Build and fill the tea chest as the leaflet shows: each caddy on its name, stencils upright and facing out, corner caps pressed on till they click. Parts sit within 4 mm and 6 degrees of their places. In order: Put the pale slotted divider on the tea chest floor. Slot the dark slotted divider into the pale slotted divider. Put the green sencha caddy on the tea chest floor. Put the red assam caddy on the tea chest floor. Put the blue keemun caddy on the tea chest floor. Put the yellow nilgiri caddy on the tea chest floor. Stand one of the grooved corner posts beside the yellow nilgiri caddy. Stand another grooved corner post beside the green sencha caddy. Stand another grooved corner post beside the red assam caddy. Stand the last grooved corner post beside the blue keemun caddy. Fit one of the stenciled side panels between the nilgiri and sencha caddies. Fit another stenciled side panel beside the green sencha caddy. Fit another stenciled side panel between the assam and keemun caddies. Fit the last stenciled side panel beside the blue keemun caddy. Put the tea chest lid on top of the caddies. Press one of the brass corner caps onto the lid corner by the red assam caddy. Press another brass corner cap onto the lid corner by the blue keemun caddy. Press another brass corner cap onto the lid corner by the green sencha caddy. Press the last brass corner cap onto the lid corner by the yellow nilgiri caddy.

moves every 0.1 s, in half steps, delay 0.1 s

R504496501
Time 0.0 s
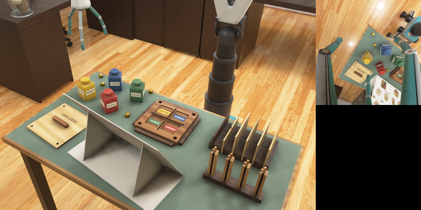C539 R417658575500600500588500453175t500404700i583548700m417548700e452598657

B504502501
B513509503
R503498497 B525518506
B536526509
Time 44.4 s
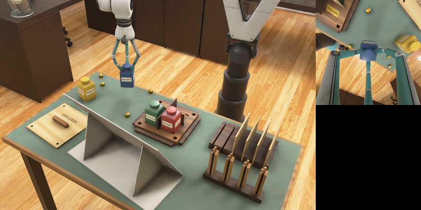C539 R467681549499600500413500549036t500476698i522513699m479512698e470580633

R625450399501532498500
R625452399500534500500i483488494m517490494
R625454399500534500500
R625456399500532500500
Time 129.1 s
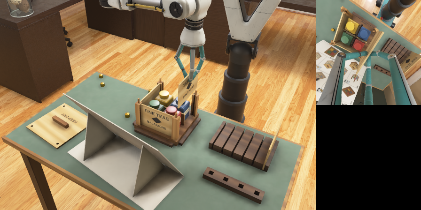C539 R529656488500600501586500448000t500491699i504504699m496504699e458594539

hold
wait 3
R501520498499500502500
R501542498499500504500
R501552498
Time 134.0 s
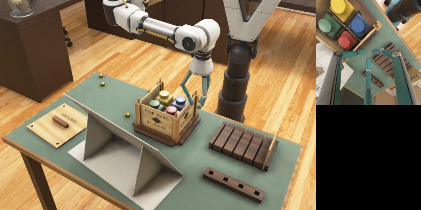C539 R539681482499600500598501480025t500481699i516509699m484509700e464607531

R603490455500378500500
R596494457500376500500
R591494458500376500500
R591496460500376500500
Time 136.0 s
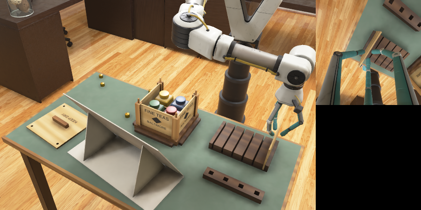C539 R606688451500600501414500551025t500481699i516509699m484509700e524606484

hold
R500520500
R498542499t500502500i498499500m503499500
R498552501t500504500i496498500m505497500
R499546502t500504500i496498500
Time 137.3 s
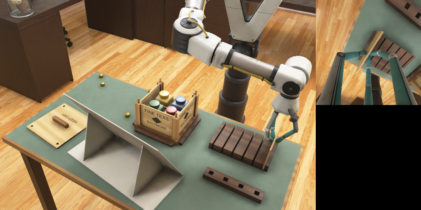C539 R605697451500600500414500552006t500487700i506504699m493504699e524611485

Rt500508497i492495496m510494496
Rt500515494i483490491m519489492
R501486502t500519492i477486488m523486488
R501464502
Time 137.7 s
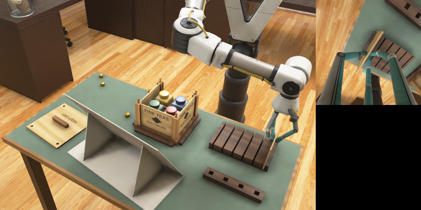C539 R605697451500600500414500552001t500490698i504503699m496503699e524610485

R498440506499502502500
R491424510499504502500
R469418527500512500500
R439414551500522500500
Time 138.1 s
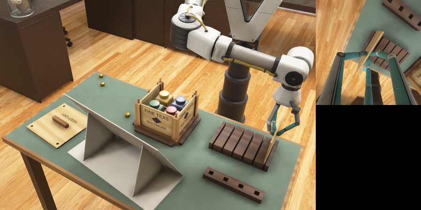C539 R604688452500600500415500553000t500490698i504503699m496503698e523606484

R414418573500534500500
R396426586500546500500
R390434593502556501500
R385440596502564501500
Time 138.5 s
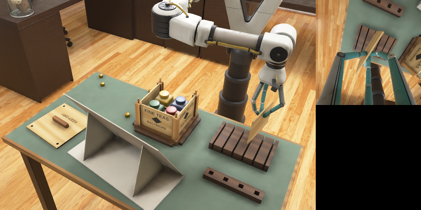C539 R590675463501600499427501569000t500490698i504503699m496503698e507599489

R385440596502570501500e382466576
R387442596502574501500
R387442596504578501500
R387444596504578501500
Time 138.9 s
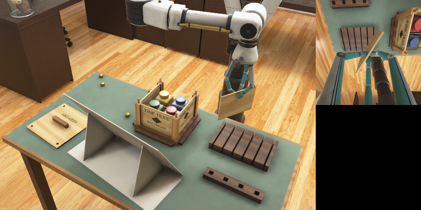C539 R570665479501600499460502592000t500490698i504503699m496503698e487594501

R387444596504578501500
R387444596501578502500
R386446598501576502500
R384450598502572501500e409474669
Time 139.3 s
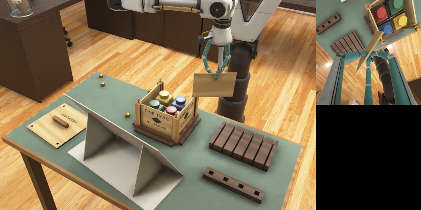C539 R550656495501600499504501600000t500490698i504503699m496503698e469589520

R384458598504564501500e421478685
R387468594502558501500
R402486586502546501500
R422506569502534501500
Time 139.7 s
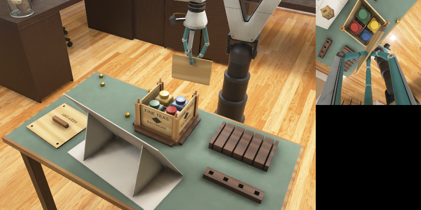C539 R530649511501600499541501591000t500490698i504503699m496503698e455586549

R449526548504520501500
R474540524503510503500
R493538508501504502500
hold
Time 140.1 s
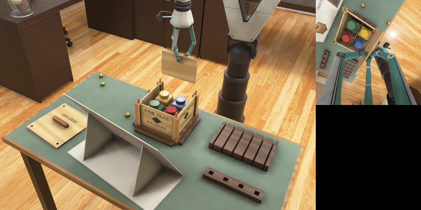C539 R521654518500600500551500586000t500490698i504503699m496503698e451588570

R504508501
hold
hold
hold
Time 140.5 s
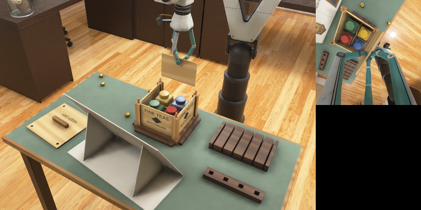C539 R521656518500600500552500586000t500490698i504503699m496503698e451589570

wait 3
R502520499502500501500
R502542499504498501500
R502552499
R502546499
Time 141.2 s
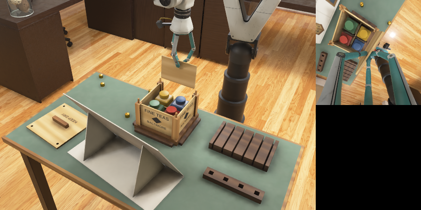C539 R521660518500600501551499586000t500490698i504503699m496503698e451591570

R504536501500500500500
R506526502
R504516501
hold
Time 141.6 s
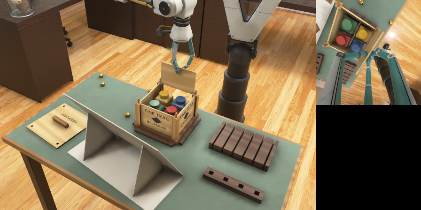C539 R521667518500600502551498586000t500490698i504503699m496503698e451594569

hold
hold
R504516501
R504536501e497508516
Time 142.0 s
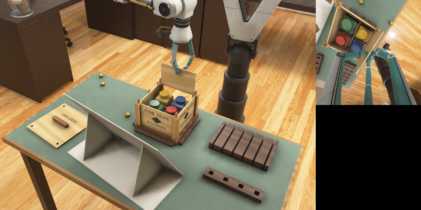C539 R521667518500600502551499586000t500490698i504503699m496503698e451594570

R504558501e497516516
R504570501e501522511
R504576501e502526509
R504578501
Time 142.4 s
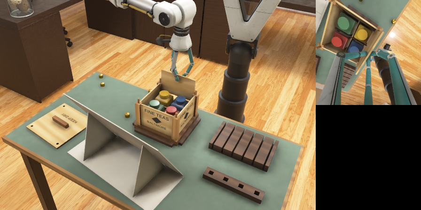C539 R521677518500600502551498586000t500490698i504503699m496503698e451597569

R502572501
R502564501
R502548501
R504534501
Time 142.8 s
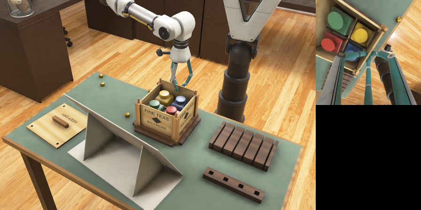C539 R521690518500600502551498586000t500490698i504503699m496503698e452602569

hold
hold
R504500501
hold
hold
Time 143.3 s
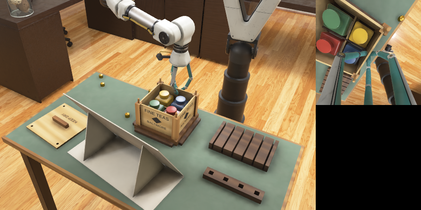C539 R521693518500600502551499586000t500490698i504503699m496503698e452604568

Rt500509497i489493495m511493495
Rt500499500i500500501m500500501
Ri501500500m499500500
Rt500499500i501501500m499501500
Rt500499500i501501499m499501499
Rt500498499i502501499m498501499
Rt500494500i507504500m493503500
Rt500494501i507503501m493503501
Rt500497502
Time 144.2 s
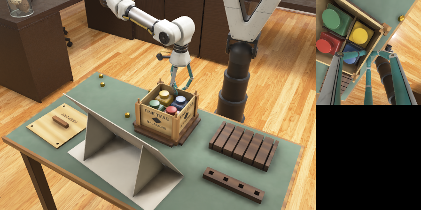C539 R521693518500600502551499586010t500485698i508506699m492505698e452604568

Rt500501501i503501500
R502486501t500495500i507504500m493504500
R502464501t500491500i510506500m489506500
R494438498m491505500
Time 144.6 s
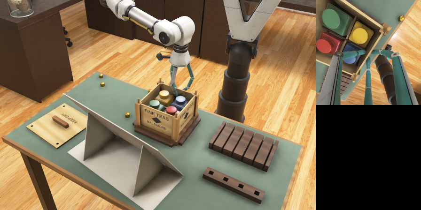C539 R521693518500600502551499586022t500481699i515509699m485508699e452603568

R482418497t500496500
R454418493i502501500
R420434489500502500500
R388460484
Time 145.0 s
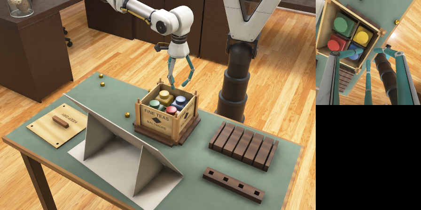C539 R518681517500600502551499586041t500473699i523514700m477513699e451599573

R364486480500504500500
R355506477
R349520475500504500500
R348526477498504501500
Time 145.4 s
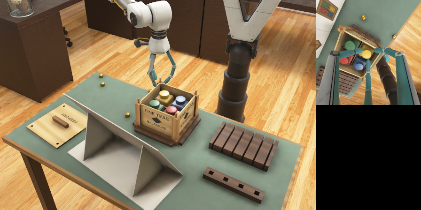C539 R497677514501600502553498585042t500473699i524514700m477513699e451595588

R348526477498506501500
R348526479
R348526477499504504500e500498506
R348528477499504504500e498496493
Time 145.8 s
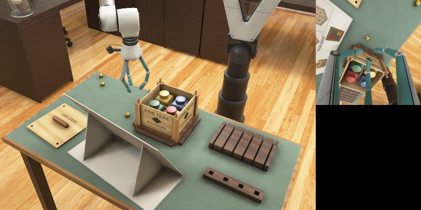C539 R471682510501600501555498584042t500473699i524514700m477513699e453595594

R349526475499506504500
R349526475498506501500
R348526477498506501500
R348530477
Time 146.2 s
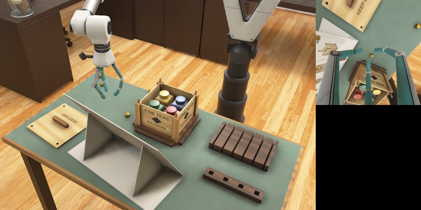C539 R446687505501600501557498582042t500473699i524514700m477513699e452595591

R350532478497504503500
R353538476499504504500
R356544479499504504500
R367554478
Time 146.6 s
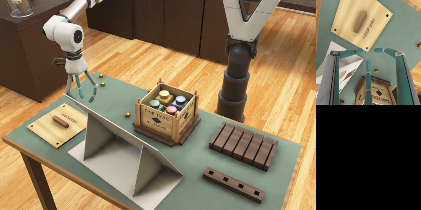C539 R420693501501600501559499581042t500473699i524514700m477513699e451598582

R385566481499502504500
R417568486
R452562492499502504500
R482546499
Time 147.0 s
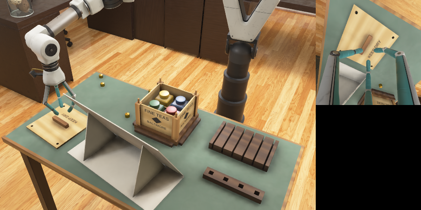C539 R399703498501600501560499580042t500473699i524514700m477513699e452605565

R498526501
hold
hold
hold
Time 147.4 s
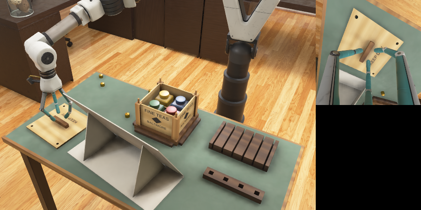C539 R396710497500600500561500579042t500473699i524514700m477513699e454609561

hold
hold
hold
R506494502
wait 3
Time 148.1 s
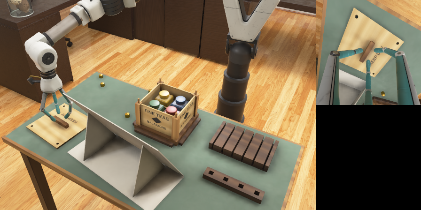C539 R396710497500600500561500579042t500473699i524514700m477513699e454608561

R511510499
R515522498t500503500i497498500m502499500
R515534498t500508500i492495500m507496500
R511534499t500512500i489494500m510494500
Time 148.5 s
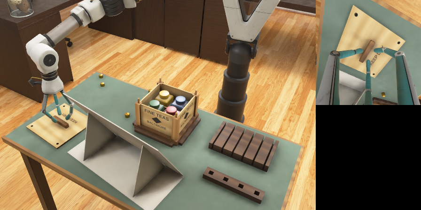C539 R397712497500600500561500579038t500475699i522513700m478513699e454609561

R506524500t500502500i498499500m501499500
Rt500503498i496498498m504498498
Rt500508497i491494496m509494496
Rt500512496i485491494m515491494
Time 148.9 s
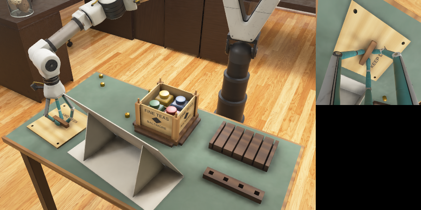C539 R397717497500600500561500579024t500481699i515509699m484509698e455612560

Rt500512496i489492495m511492496
Rt500515496i492491497m508491497
Rt500516496i496490498m504491498
Rt500515496m504490498
Rt500514496i497489498m503489498
hold
Ri498488497
hold
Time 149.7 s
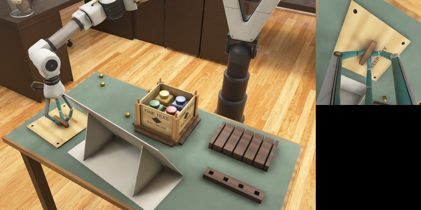C539 R397717497500600500561500579013t500482699i507507697m492507697e455612560

Rm502489497
hold
R505486504t500515495i499488498m501488498
R508466507
R520444525i500488498m500489498
R542426550
R563420578
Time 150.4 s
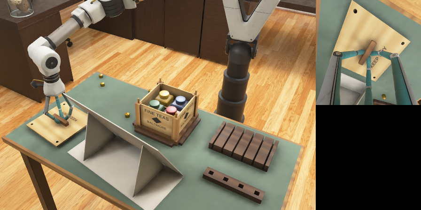C539 R398713498500600500561500579013t500481699i507506697m492506697e454609563

R582420597
R595424604501498498500
R605428603
R613432599501496498500
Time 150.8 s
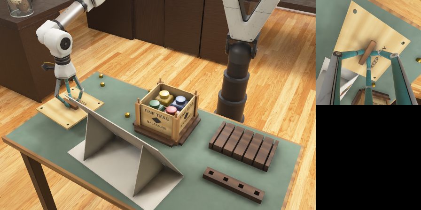C539 R409701512499600500561501580013t500481699i508506697m492506697e452599587

R619436593501496498500t500515496i491493496m509494496
R626438582501496498500
R631438571501496496500
R638438556501494496500e536476585
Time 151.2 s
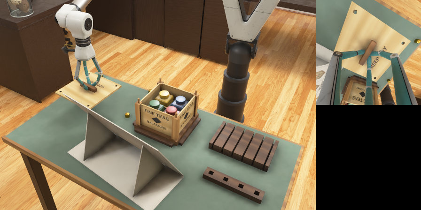C539 R428690528498600499559501581012t500482699i506508697m494508697e457592609

R644438542e532484568
R648438522501494498500
R649436504
R649438483501494498500
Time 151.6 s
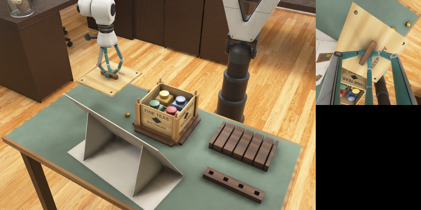C539 R451680536499600499557501582012t500482699i506508697m494508696e463588622

R645440465
R640446447503494497500
R636450431
R630458419501496498500
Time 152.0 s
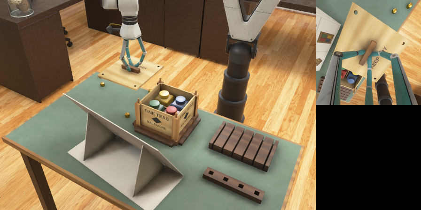C539 R475671531499600499554501584012t500482699i506508697m494508696e460588618

R627464408e454520351
R620476401500496500500
R614488395
R599508404
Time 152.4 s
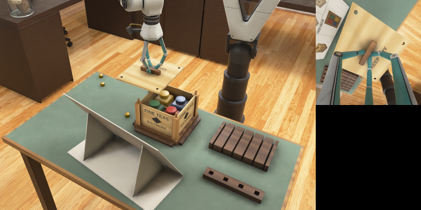C539 R496665517499600500553500585012t500482699i506508697m494508696e452592593

R579528421
R552542449499500498500
R529546473
R511538491
